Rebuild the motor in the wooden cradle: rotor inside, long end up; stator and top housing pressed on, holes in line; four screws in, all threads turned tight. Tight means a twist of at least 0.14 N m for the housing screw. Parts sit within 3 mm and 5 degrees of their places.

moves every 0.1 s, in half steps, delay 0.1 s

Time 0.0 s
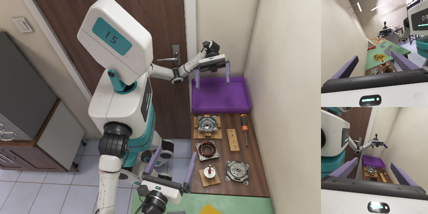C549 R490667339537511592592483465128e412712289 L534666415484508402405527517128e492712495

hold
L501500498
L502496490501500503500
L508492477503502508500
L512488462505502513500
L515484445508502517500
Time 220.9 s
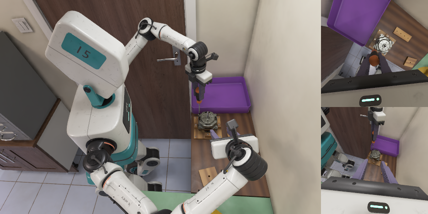C549 R531664354493564577600500509050e476660276 L519688423500600501538500408031e468620477

L500506504499612502500
L498506504500612500500e509520510
L498506504500612500500
L500506504500612500500
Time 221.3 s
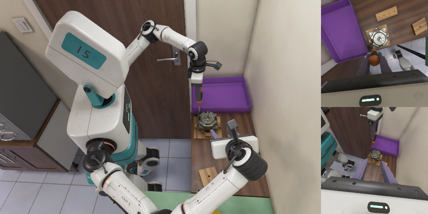C549 R531664354493564577600500509050e476659276 L519688423501600501457501410031e470625480

L504506502501612503500
L504506502501612503500e510520502
L503506503499612502500
L504506502499612502500
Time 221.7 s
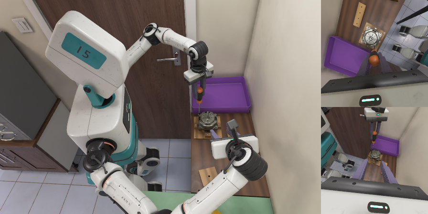C549 R531664354493564577600500509050e476659276 L520688424500600500404501471031e472629481

L502506501500614500500
L502506501500614500500e506516502
L504506502499612502500
L503506497501612503500
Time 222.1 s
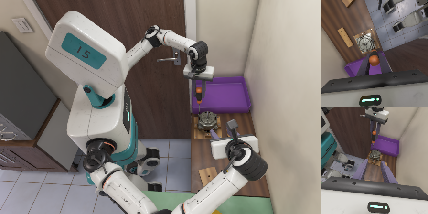C549 R531664354493564577600500509050e476660276 L520688424500600500415500552031e473633481

L502506496502612501500
L499506497500612500500
L501506498499612502500e506516502
L500506500499612502500
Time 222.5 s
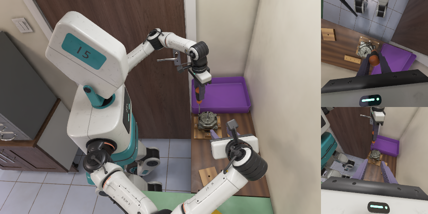C549 R531664354493564577600500509050e476660276 L520688423501600501482499598031e475636480

L500506500499604502500
L502506501499566502500
hold
hold
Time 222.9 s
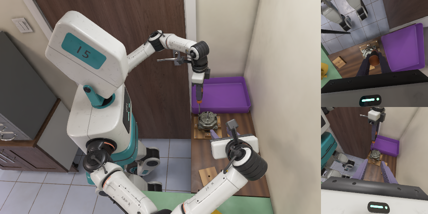C549 R531664354493564577600500509050e476660276 L521688423500600500530500595031e476638480

hold
L499496502500500500500
L499488502500488500500
L497488501501450498500e494482498
L496494500501412498500e494480498
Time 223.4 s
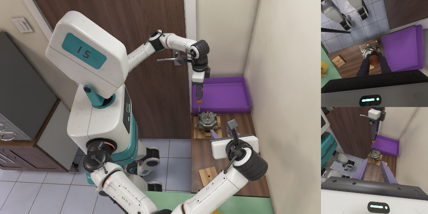C549 R531664354493564577600500509050e476660276 L520687423500600500513500599031e475637480

L499498502500394500500
L501500503498390499500
L500500500500390500500
L499498502500392500500e492480499
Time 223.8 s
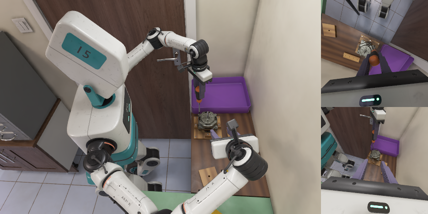C549 R531664354493564577600500509050e476660276 L520687423500600501437500577031e474634480

L498498504498392499500
L497500501498390499500
L498500499500390500500
L498500499500390500500e491478496
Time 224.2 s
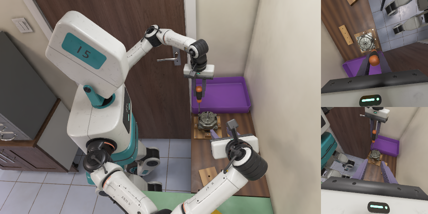C549 R531664354493564577600500509050e476660276 L520687424500600501400500505031e472630480

L500498500500390500500
L497498497501390498500
L497500497501390498500
L497500501498392499500
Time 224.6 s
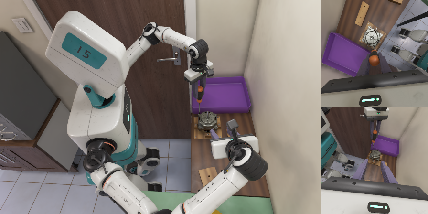C549 R531664354493564577600500509050e476660276 L519686423500600501430501429031e470626479

L497498501498392499500
L500500500500390500500e489474491
L500500496500390500500
L498498495501390498500
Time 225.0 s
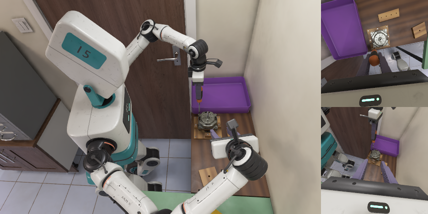C549 R531664354493564577600500509050e476659276 L519686423500600500505500400031e468621478

L501500498500390500500
L503500497500390500500
L501500498500392500500e487474484
L501500498501396498500
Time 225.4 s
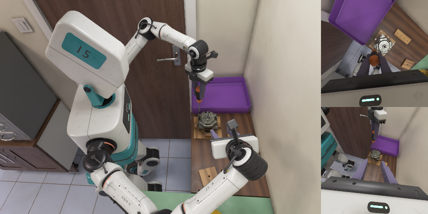C549 R531664354493564577600500509050e476660276 L519687422500600500578500437031e466616475

L502508501500420500500
L500516500500458500500
L500512500500522500500
L498506499502580501500
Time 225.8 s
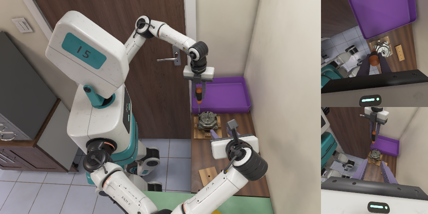C549 R531664354493564577600500509050e476659276 L520688422501600500592500461031e465615474

L500506504499606502500
L498506504499612502500
L497506503500612500500e509522515
L498506504500612500500
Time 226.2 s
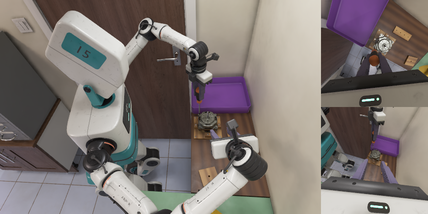C549 R531664354493564577600500509050e476660276 L519688423501600501535500406031e468620477

L502506505499612502500
L502506505499612502500
L500506504500612500500e509520508
L501506503500612500500
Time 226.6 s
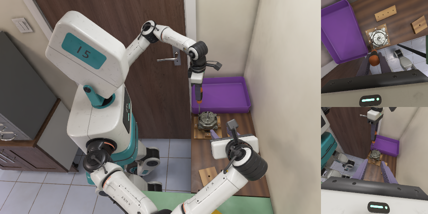C549 R531664354493564577600500509050e476660276 L519688423500600500454500411031e470625480

L502506501502612501500
L504506500501612503500
L503506503499612502500
L502506501500614500500e506518507
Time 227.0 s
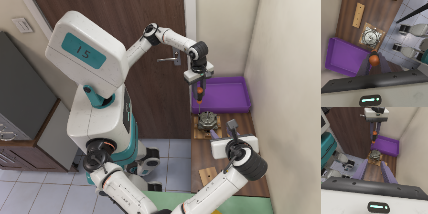C549 R531664354493564577600500509050e476660276 L520688423500600501403500474031e472630480

L502506501500614500500
L504506502499612502500
L504506502499612502500
L500506500500612500500e506514501
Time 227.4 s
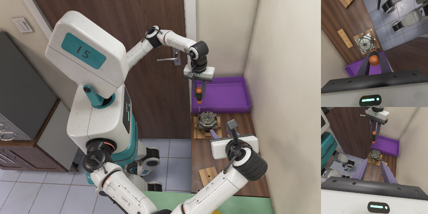C549 R531664354493564577600500509050e476659276 L520688423500600500416500555031e473633481

L500506500500612500500
L503506497501612503500
L503506497501612503500
L498506499500604500500
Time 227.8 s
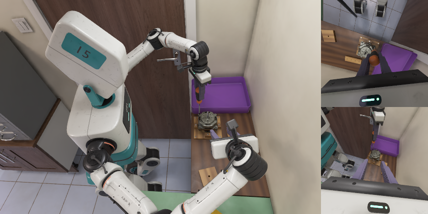C549 R531664354493564577600500508050e476660276 L521688423500600501485499599031e475636480

L498506499500566500500
hold
hold
hold
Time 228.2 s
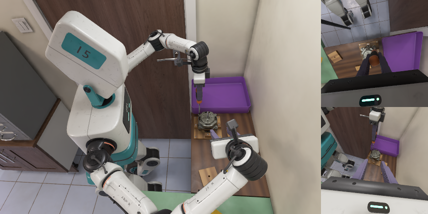C549 R531664354493564577600500509050e476660276 L520688423501600501513499599031e475638480

L502496501499500502500
L502488501499488502500e496488498
L499488502500450500500e494482499
L497494503501412498500e493484501
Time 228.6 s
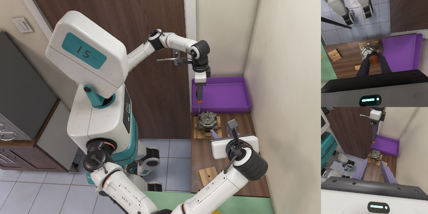C549 R531664354493564577600500509050e476659276 L521687423500600500495500600031e475635480

L501498503500394500500
L499500502500390500500
L499500502500392500500
L495500502499392497500e489480504
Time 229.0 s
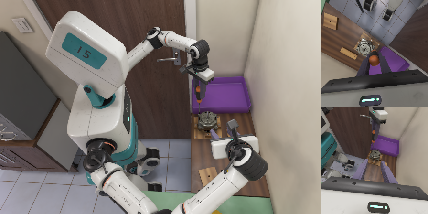C549 R531664354493564577600500509050e476660276 L520687423500600501424499565031e474633480

L496500500499390497500
L498498499500390500500
L502498501499390502500
L500500500500390500500
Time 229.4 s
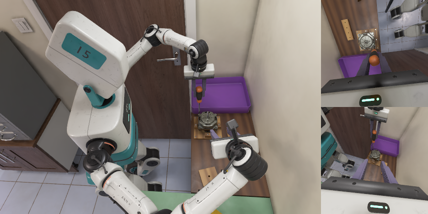C549 R531664354493564577600500509050e476660276 L520687424500600501401500487031e472629480

L496500498501390498500e487476499
L494500498501390498500
L497498501498392499500
L498500499498392499500
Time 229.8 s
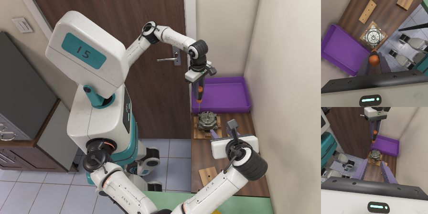C549 R531664354493564577600500509050e476660276 L519687423500600500443500418031e470625480

L501500498500390500500
L499498497500390500500e491474485
L501498498500390500500
L499498497501390498500
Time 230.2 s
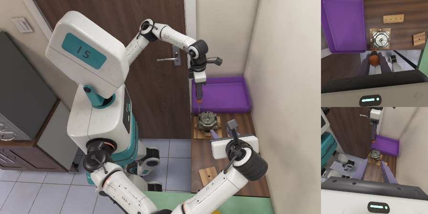C549 R531664354493564577600500509050e476660276 L519687423500600500523500403031e468620478

L500500496501390498500
L501500498500392500500e488474482
L503500499500392500500
L504500500500396500500
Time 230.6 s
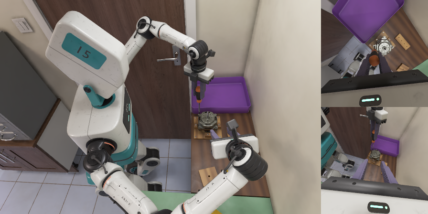C549 R531664354493564577600500509050e476660276 L519687422500600500588500452031e465615474

L503508499500420500500
L503516499500456500500
L497512501500522500500
L497506501500580500500
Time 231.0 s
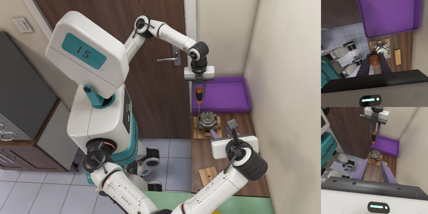C549 R531664354493563577600500509050e476660276 L520688422500600501598500478031e465614473

L497508503500606500500
L500508504499612502500
L500506504499612502500e512524514
L498506504500612500500
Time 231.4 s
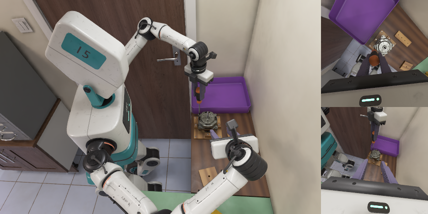C549 R531664354493564577600500509050e476660276 L519688423500600500552500414031e467619476

L498506504500612500500
L498506504500612500500
L502506505499612502500
L504506502501614503500e510520507
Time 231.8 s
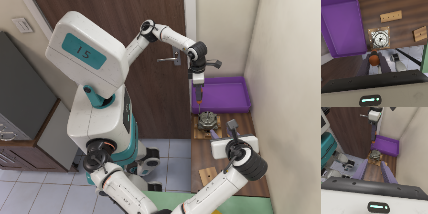C549 R531664354493564577600500509050e476660276 L519688423501600500471500404031e469624479

L501506503500612500500
L501506503500612500500
L503506503499612502500
L503506503499612502500
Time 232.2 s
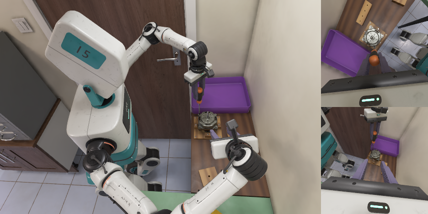C549 R531664354493564577600500509050e476659276 L520688423500600501409501457031e471628480

L502506501500612500500e507518503
L502506501500612500500
L505506498501614503500
L503506497501614503500
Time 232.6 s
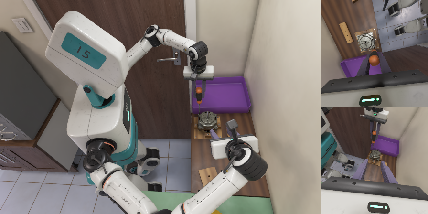C549 R531664354493564577600500508050e476660276 L520688423500600501408500539031e473632480

L500506500500612500500e506514502
L501506503497612501500
L502506501499612502500
L503506497501604503500
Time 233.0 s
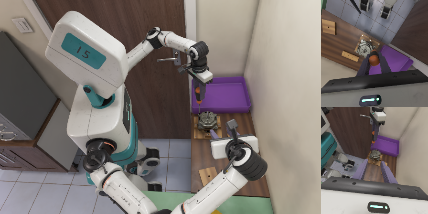C549 R531664354493564577600500509050e476660276 L520688423501600500467500595031e474635481

L499506497502566501500
L498506499500524500500
L499506502
L501506503499502502500
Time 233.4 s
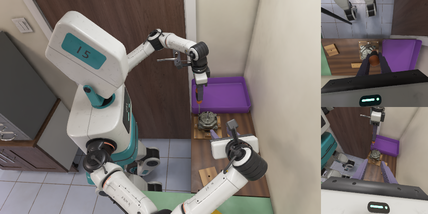C549 R531664354493564577600500509050e476660276 L520688423501600501495499600031e475637481

hold
L500504500
L497496501500498500500
L497488501500488500500
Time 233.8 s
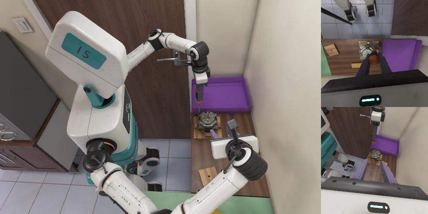C549 R531664354493564577600500509050e476660276 L520688423501600501495499600031e475637481

L501488503499450502500
L502494501500412500500e494482498
L501500503500394500500
L499500502500390500500
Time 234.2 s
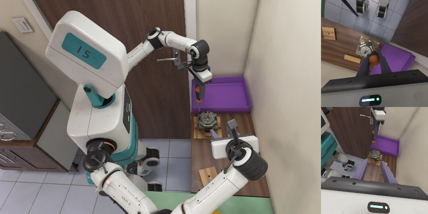C549 R531664354493564577600500509050e476659276 L520687423500600501442499581031e474634480

L497500503498390499500
L496498498501392498500e488478502
L497498501500392500500
L498498499500390500500
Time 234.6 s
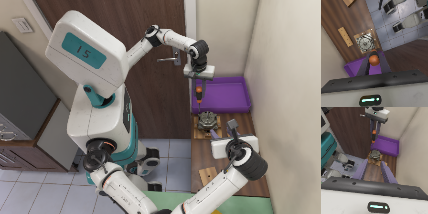C549 R531664354493564577600500509050e476659276 L520687423500600501401500512031e472630480

L499500502500390500500
L497500497501390498500e488478497
L497500497501390498500
L497498497501390498500
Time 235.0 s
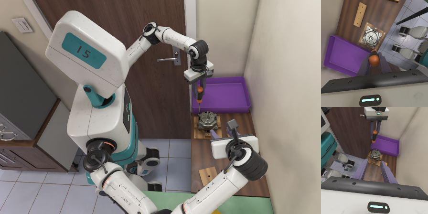C549 R531664354493564577600500509050e476660276 L519687423500600501425501434031e470626479

L497500501498390499500
L499500502498392499500e487476494
L501498498500390500500
L502498496500390500500
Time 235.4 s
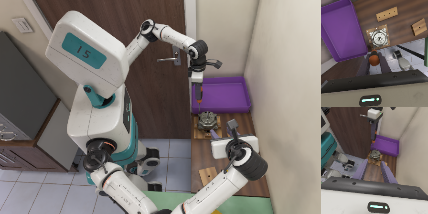C549 R531664354493564577600500509050e476660276 L519687423500600500500500400031e468621478

L501500498500392500500
L499500497501390498500
L499500497501390498500
L503498497500390500500e488474482
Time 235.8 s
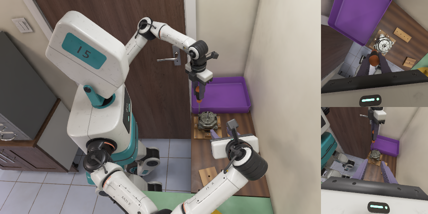C549 R531664354493564577600500509050e476660276 L519687422501600501574500433031e466617475

L503498499500390500500
L503500499500396500500
L503510499500422500500
L502516501500458500500
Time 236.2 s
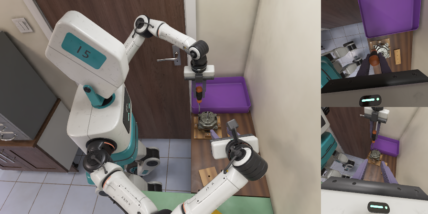C549 R531664354493564577600500509050e476659276 L520688422500600500600500500031e464612472

L500512500500522500500
L497506501500580500500
L497508503500606500500
L498508504499612502500e510524517
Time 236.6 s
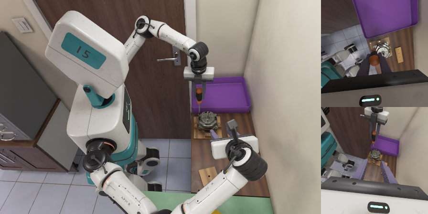C549 R531664354493564577600500509050e476659276 L520688422501600501591500458030e466615474

L500508504499612502500
L498508504500612500500
L498506504500612500500
L498506504500612500500
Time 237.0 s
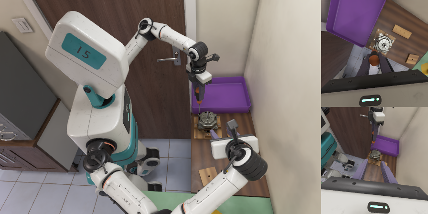C549 R531664354493564577600500509050e476660276 L519688423500600500530500405030e468620477

L498506504500612500500
L500506504500614500500e509520508
L504506502501614503500
L504506502501612503500
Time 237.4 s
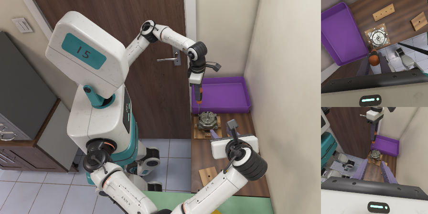C549 R531664354493564577600500509050e476660276 L519688423500600501449501414030e470625479

L503506503499612502500
L502506505497612501500
L500506500500612500500e508518508
L502506501500612500500
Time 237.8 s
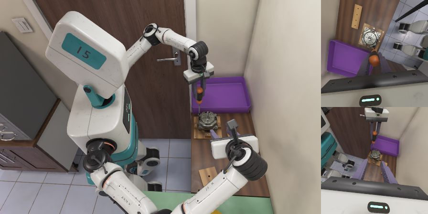C549 R531664354493564577600500509050e476659276 L520688424501600501402501480030e472629481

L504506502499612502500
L504506502499612502500
L504506500499612502500e507516499
L500506500500612500500
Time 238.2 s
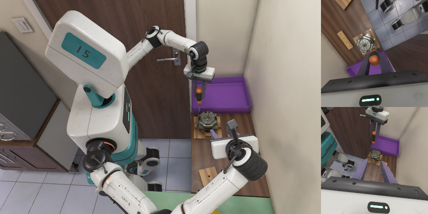C549 R531664354493564577600500509050e476660276 L520689424500600500420500560030e473633481

L501506498500612500500
L503506497501606503500
L503506499501566503500
L498506499500524500500
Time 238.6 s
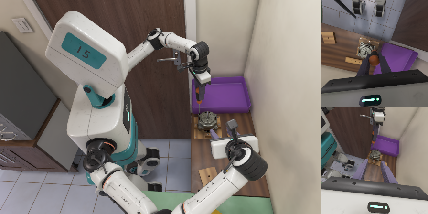C549 R531664354493564577600500508050e476660276 L521689423500600501476499597031e475636480

L497506501
hold
hold
L501496503499498502500
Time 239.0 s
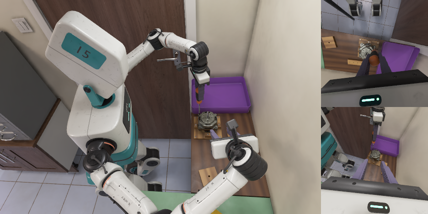C549 R531664354493564577600500509050e476660276 L520689423501600501478500597031e475636481

L501488503499488502500
L499488502500454500500e494484498
L496494500501420498500e492478499
L499498502500406500500
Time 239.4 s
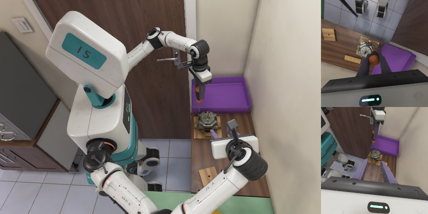C549 R531664354493564577600500509050e476660276 L520687423500600501446499584031e474633480

L499500502498402499500
L499500502500400500500
L497498501500400500500
L498500499500402500500
